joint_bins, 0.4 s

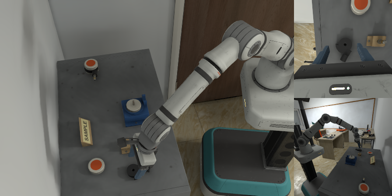R joints -44 49 72 -12 43 30, 602 483 68, 30 9 -95, 37 -93 3, 76. Torso joints 535. Base. Camera 509 1001 1094, 6 -62 -78, -100 -9 0

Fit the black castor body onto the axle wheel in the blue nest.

129 139 128 126 117 130 176 128 128 128 128
